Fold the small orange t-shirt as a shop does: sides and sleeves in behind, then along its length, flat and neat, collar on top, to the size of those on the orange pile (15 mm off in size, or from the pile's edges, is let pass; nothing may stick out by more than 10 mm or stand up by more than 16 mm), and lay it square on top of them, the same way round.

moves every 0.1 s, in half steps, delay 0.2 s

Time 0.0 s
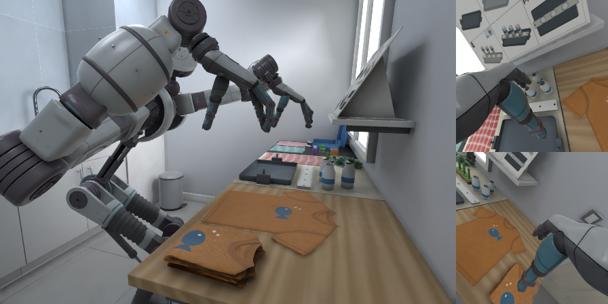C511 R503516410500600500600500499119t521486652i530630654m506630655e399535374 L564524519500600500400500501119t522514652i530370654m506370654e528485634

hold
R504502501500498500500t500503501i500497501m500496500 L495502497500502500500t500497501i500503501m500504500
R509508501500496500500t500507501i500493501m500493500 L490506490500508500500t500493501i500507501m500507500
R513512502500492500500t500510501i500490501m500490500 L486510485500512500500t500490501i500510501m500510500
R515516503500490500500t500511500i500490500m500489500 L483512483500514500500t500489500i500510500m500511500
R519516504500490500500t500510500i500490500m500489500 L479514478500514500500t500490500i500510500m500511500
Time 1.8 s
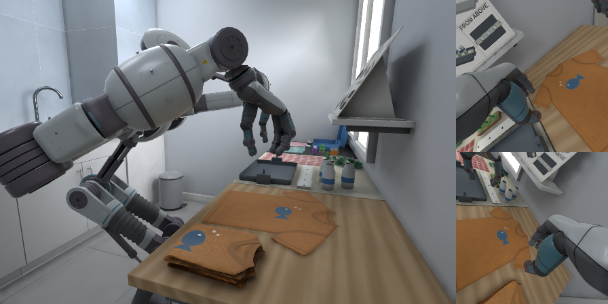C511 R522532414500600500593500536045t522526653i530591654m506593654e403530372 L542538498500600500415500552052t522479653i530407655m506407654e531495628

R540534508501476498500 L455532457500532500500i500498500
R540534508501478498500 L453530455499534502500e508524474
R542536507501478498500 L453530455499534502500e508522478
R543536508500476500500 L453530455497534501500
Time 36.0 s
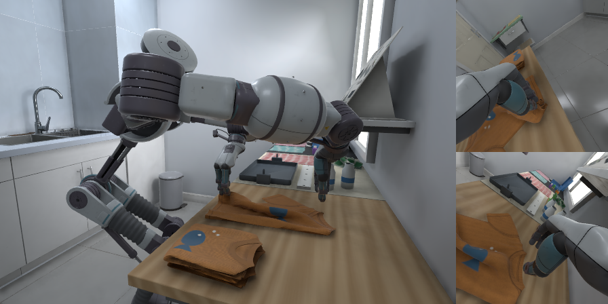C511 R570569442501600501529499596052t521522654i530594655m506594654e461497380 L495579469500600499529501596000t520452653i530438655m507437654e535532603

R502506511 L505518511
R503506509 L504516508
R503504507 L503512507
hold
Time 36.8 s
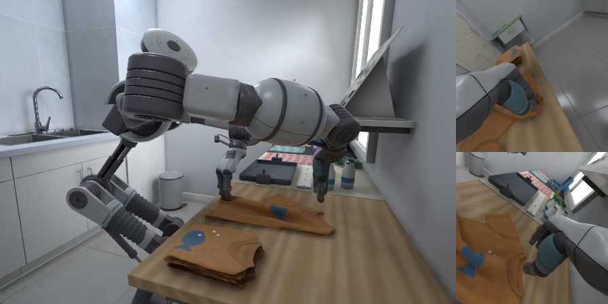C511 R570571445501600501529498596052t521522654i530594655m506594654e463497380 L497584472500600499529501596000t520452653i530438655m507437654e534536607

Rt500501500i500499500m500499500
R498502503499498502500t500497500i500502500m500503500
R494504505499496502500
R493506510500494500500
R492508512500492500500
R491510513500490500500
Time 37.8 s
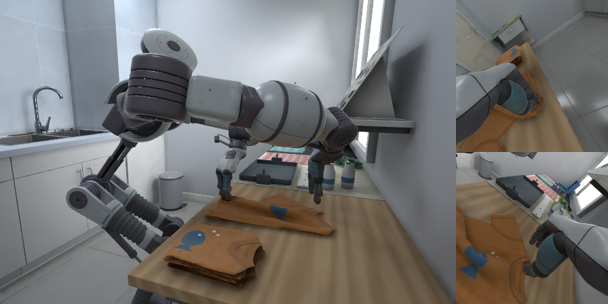C511 R568573448500600501521499598057t521519654i530596655m506597654e465498381 L497584472500600499529501596000t520452653i530438655m507437654e534536607

R490518515502486501500
R491520513500484500500
R492520512500484500500
R492520512500486500500
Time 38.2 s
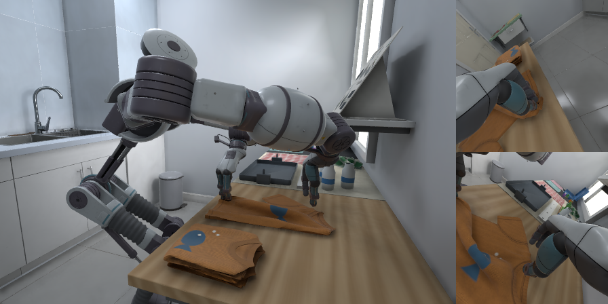C511 R565577451500600502510498599057t521519654i530596655m506597654e467498382 L497584472500600499529501596000t520452653i530438655m507437654e534536607

R493520510500488500500
R494522505500492500500
R497520505500494500500
R498518503e505510503
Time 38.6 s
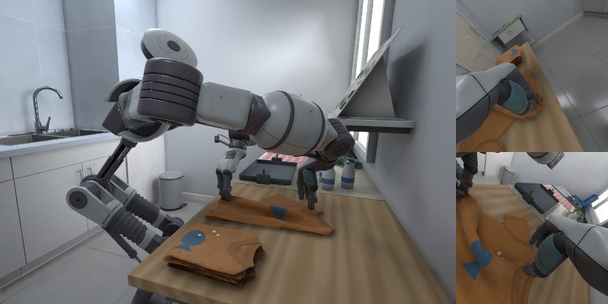C511 R563581454500600502499498600057t521519654i530596655m506597654e470499383 L497584472500600499529501596000t520452653i530438655m507437654e534536607

R499516502500498500500e506510502
R500514500e506508502
R500510500e502506501 Le502498501
R500506500
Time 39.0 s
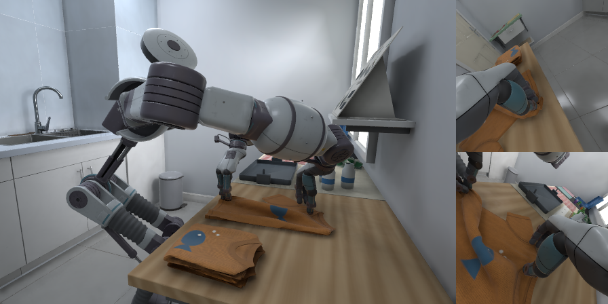C511 R563585454500600502496498600057t521519654i530596655m506597654e471501384 L497584472500600499529501596000t520452653i530438655m507437654e533536607

R500506500
hold
hold
Rt501500500
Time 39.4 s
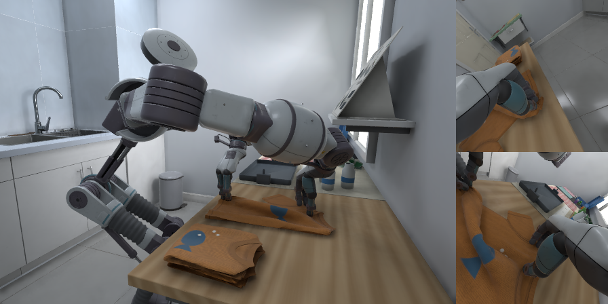C511 R563587454500600502496498600057t521519653i530596655m506597654e471502384 L497584472500600499529501596000t520452653i530438655m507437654e534535607

Rt501502500i500498500m500499500
R499504497t500506500i500495500m500495500
R501504496i500494500
R499504494i500494500m500495500
R499504494t500505500i500494500m500495500
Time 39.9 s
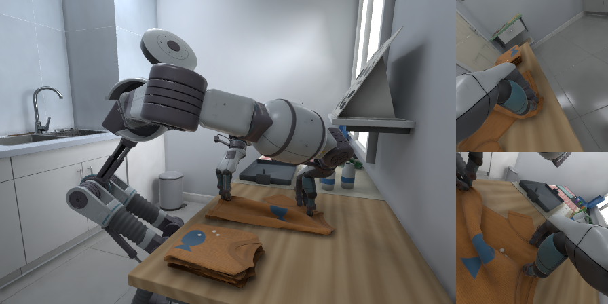C511 R563587454500600501496499600054t521520653i530594655m506596654e471502384 L497584472500600499529501596000t520452653i530438655m507437654e534535607

R500504493i500494500m500495500
R502504494t501505500i500493500m500495500
R502504494t501505500i500493500m500495500
R500504493t500505500i500493500m500495500
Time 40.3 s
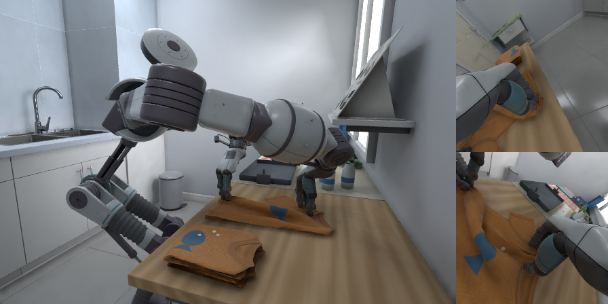C511 R563587453500600501496499600042t521525653i530587655m506589654e471502383 L497584472500600499529501596000t520452653i530438655m507437654e534535607

R500504493t500505500i500493500m500495500
R499504494t500505500i500493500m500495500
R499504494t500506500i500493500m500495500
R500504493t500506499i500493499m500495500
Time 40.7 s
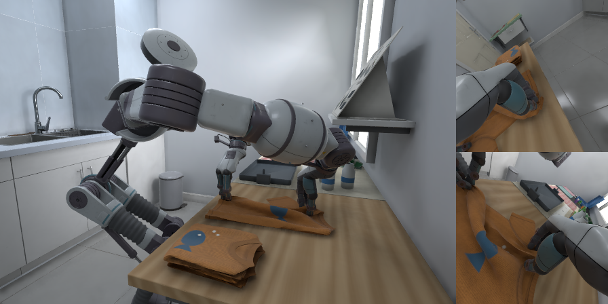C511 R563587452500600501496499600030t521530654i530578655m506583654e470502383 L497584472500600499529501596000t520452653i530438655m507437654e534535607

R500504493t500506499i500492499m500495500
R500504493t500506500i500493500m500495500
R500504493i500495500m500495500
R500504493t500504500i500494500m500495500
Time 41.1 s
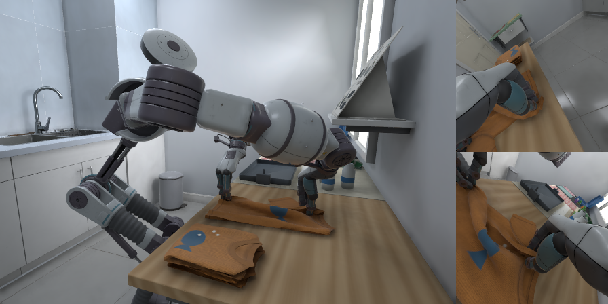C511 R563587451500600501496499600017t521536653i530570655m506577655e470502383 L497584472500600499529501596000t520452653i530438655m507437654e534535607

R500504493t500506500i500494499m500495500
R500504493t500506500m500495500
Rm500494500
Rt500502500m500494500
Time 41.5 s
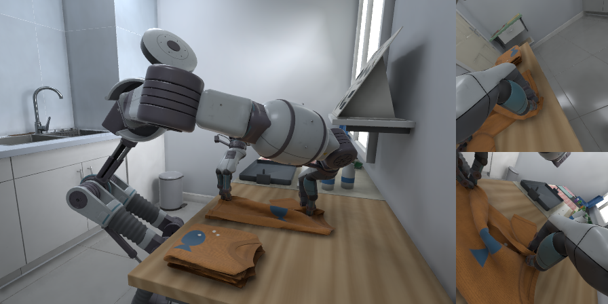C511 R563587450500600502496498600006t521541653i530564655m506571655e470502383 L497584472500600499529501596000t520452653i530438655m507437654e534535607

Rm500494499
Rt500506498i499495498m500497498
Rt501520494i499487495m501494497
Rt503532488i498479491m501491495
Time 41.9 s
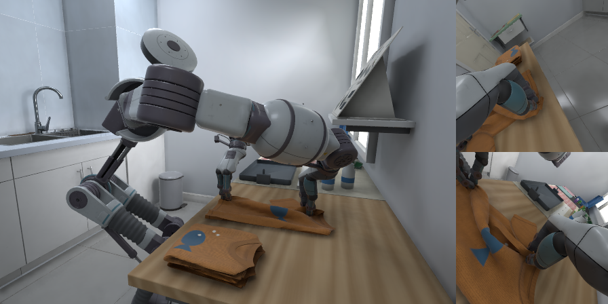C511 R563587449500600502496498600002t521542654i530564655m506566656e470502383 L497584472500600499529501596000t520452653i530438655m507437654e534535607

Rt504538484i498475488m501488493
Rm501489494
hold
hold
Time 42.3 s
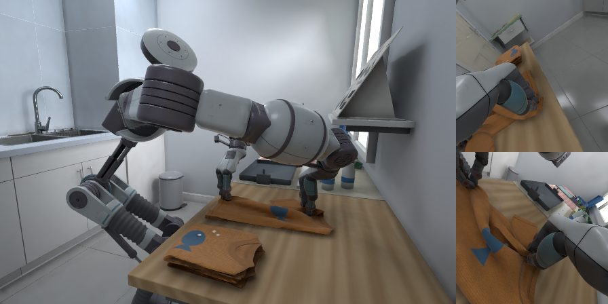C511 R563587449500600502496498600000t522543654i531562655m506564654e469502383 L497584472500600499529501596000t520452653i530438655m507437654e534535607

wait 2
R501500498500502500500 L500500500
R502498497500504500500
R503496495500506500500 L498498499
R505492496500506500500 L498496496
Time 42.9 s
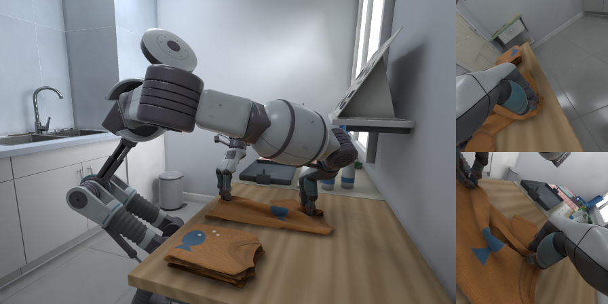C511 R563587449500600501497499600000t522544653i530564655m507564654e469502383 L497584472500600499529501596000t520452653i530438655m507437654e534535607

R506488495500506500500 L498494496
R507486493500508500500 L498494496
R508484491500510500500 L496492495
R510484490500510500500 L496490492
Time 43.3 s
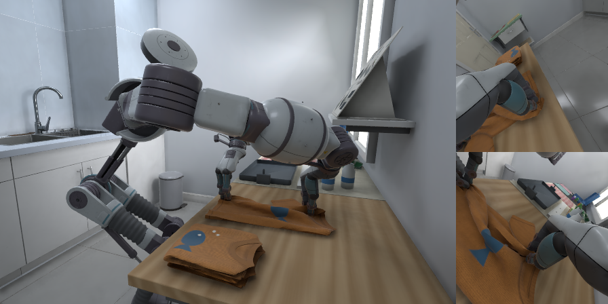C511 R564585448500600501501499600000t522544653i530564655m507564654e469502382 L496583471500600499529501596000t520452653i530438655m507437654e534535606

R512482486500512500500 L497488491
R514482483500514500500 L495486489
R514480480500516500500 L495482487
R513478477500516500500 L494478484
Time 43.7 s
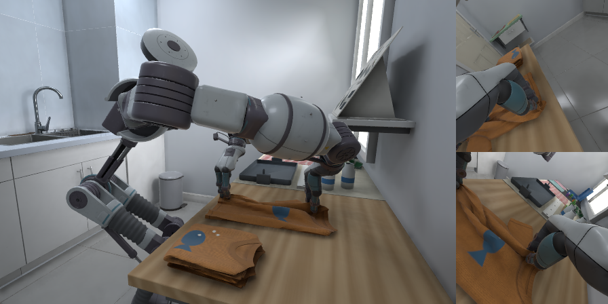C511 R566582446500600501509499600000t521544653i530564655m507564654e467501382 L496581470500600499529501596000t520452653i530438655m507437654e534534605

R511476476500516500500 L495476482
R509476477500514500500 L494476481
R503478478500510500500 L492476483
R500478478500506500500 L492478483
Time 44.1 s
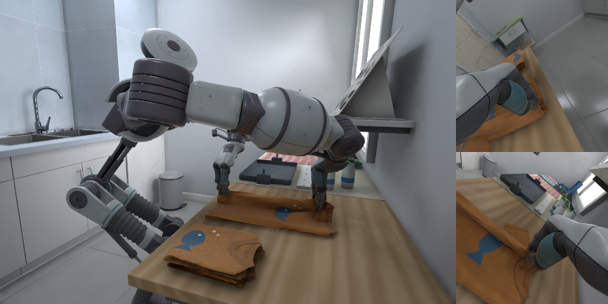C511 R569577441500600501520499598000t521544653i530564655m507564654e465499381 L494577467500600499529501596000t520452653i530438655m507437654e535532601

R499478480500504500500 L494478481
R499476480 L494478481e504482481
R498478482500502500500 L495478482e502482482
R497480483500504500500 L494480484e502486482
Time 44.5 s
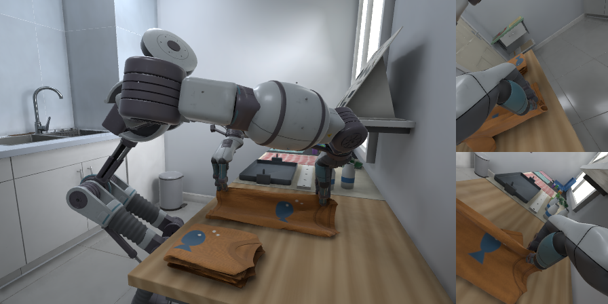C511 R570572437500600501526499597000t521544653i530564655m507564654e462499379 L493572463500600499529501596000t520452653i530438655m507437654e535529596

R496482485 L493482485e501490484
R495486487500502500500 L495484487e502488487
R498486489 L496486488e501490488
R497490491500502500500 L497490491
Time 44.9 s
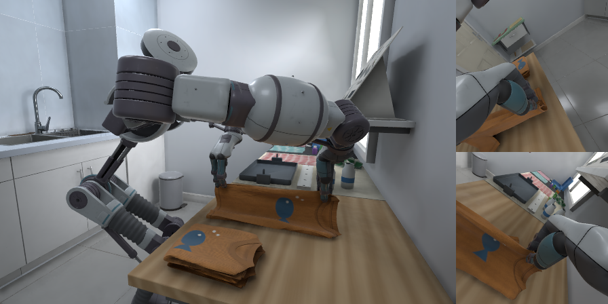C511 R569568433500600501528499596000t521544653i530564655m507564654e459498378 L492568459500600499529501596000t520452653i530438655m507437654e536526592

hold
hold
R500500500
hold
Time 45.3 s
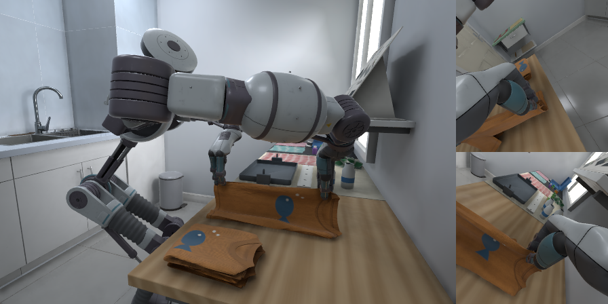C511 R568566431500600502529498596000t521544653i530564655m507564654e457498378 L491565457500600499529501596000t520452653i530438655m507437654e536524590

L498498499
R499494494 L498494496
R497490491 L497490491
R496486485 L496488485
R496482481 L494484481
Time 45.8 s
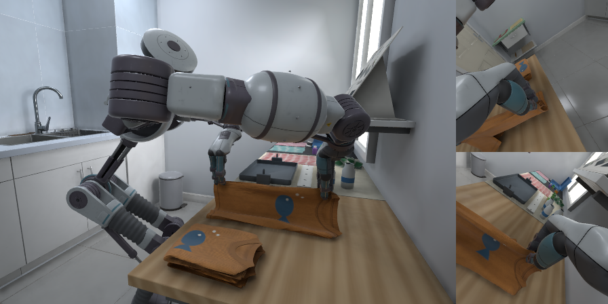C511 R568565430500600501529499596000t521544653i530564655m507564654e457498378 L491565457500600499529501596000t520452653i530438655m507437654e536524589

R496478478 L493480478
R493478475 L493478475
R490478472 L492478473e501460474
R493476468 L490478472e501434477
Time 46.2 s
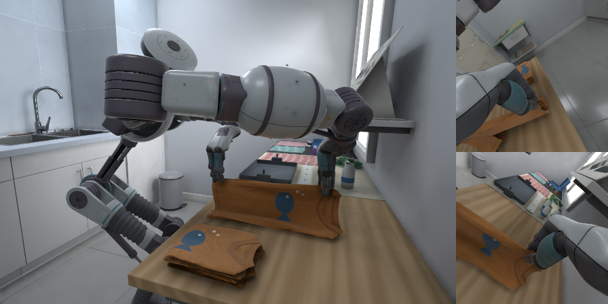C511 R567561426500600502529498596000t521544653i530564655m507564654e455498377 L490561452500600499529501596000t520452653i530438655m507437654e536522585

R493474468 L489476470e498424472
R492476470 L492476470e495430472
R490480472 L492478470e495456475
R490482472 L490482472e495476475
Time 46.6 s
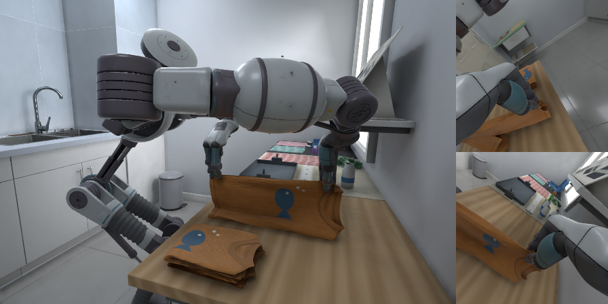C511 R565556420501600502529498596000t521544653i530564655m507564654e452498376 L488556446500600499529501596000t520452653i530438655m507437654e536510579

R492482473 L493484475e494478474
R494484477 L493484478e493468478
R495488482 L495488482e495466487
R496492485 L495492487e495472489
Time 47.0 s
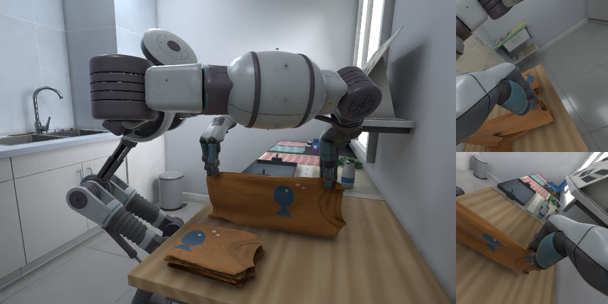C511 R563552414500600502529498596000t521544653i530564655m507564654e449498375 L486552440500600499529501596000t520452653i530438655m507437654e534503573

Le496480492
L499498497
hold
R500500500
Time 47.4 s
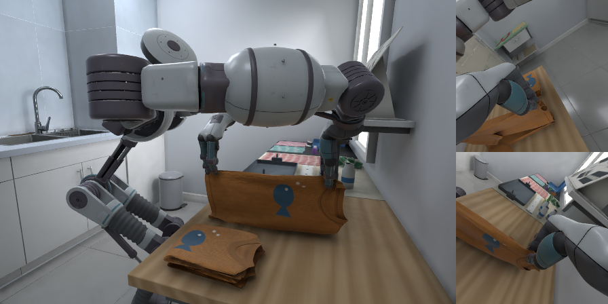C511 R562550411500600502529498596000t521544653i530564655m507564654e448498375 L485551438500600499529501596000t520452653i530438655m507437654e533497570

hold
hold
hold
hold
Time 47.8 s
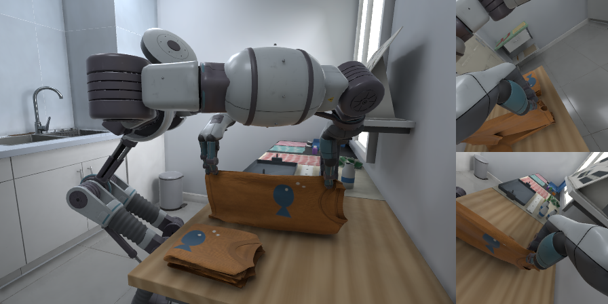C511 R562551411500600501529499596000t521544653i530564655m507564654e448498375 L485551438500600499529501596000t520452653i530438655m507437654e533496571

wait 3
R501498498 L498496499
R499494497 L498492496
R499492494 L499488494
R497492493 L497486493
R498494492 L497486491
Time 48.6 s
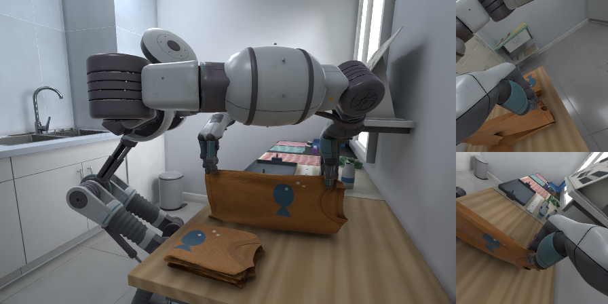C511 R562550411500600501529499596000t521544653i530564655m507564654e448498375 L485550438500600499529501596000t520452653i530438655m507437654e533496570

R497494491 L497488491
R496496488 L496492488
R496500488 L494496484
R496502485 L492500480
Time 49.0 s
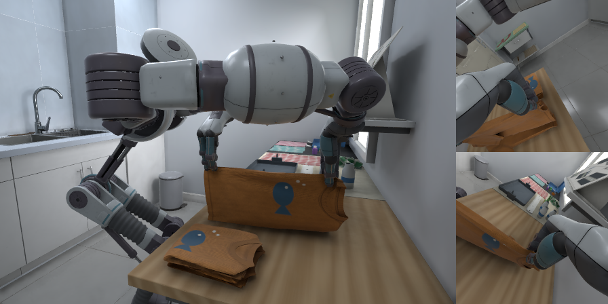C511 R562549410500600501529499596000t521544653i530564655m507564654e448498375 L485547436500600499529501596000t520452653i530438655m507437654e532495568

R496504485 L493502478
R497506486 L493504478e493494478
R498508489 L493504478
R498508492 L496506485
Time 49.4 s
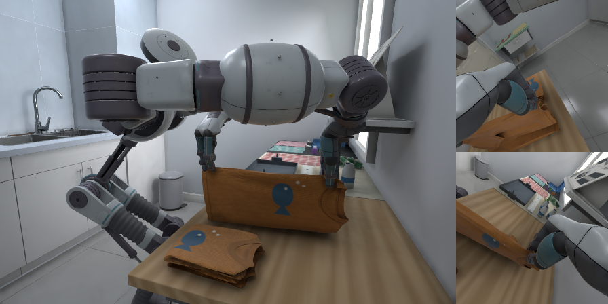C511 R561549407500600502529498596000t521544653i530564655m507564654e447498375 L484547432500600499529501596000t520452653i530438655m507437654e531495564

R499510494 L498510492
R499512497 L498514496
R499512497 L498516496
R499512497 L498516496
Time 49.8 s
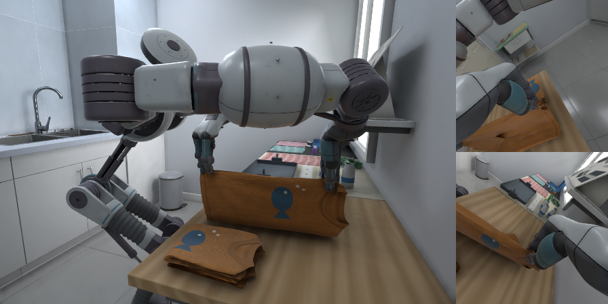C511 R560551405500600502529498596000t521544653i530564655m507564654e446499374 L483548429500600499529501596000t520452653i530438655m507437654e530495561

R498510499 L499516497
R500510500 L498514499
R500508500 L500512500
hold
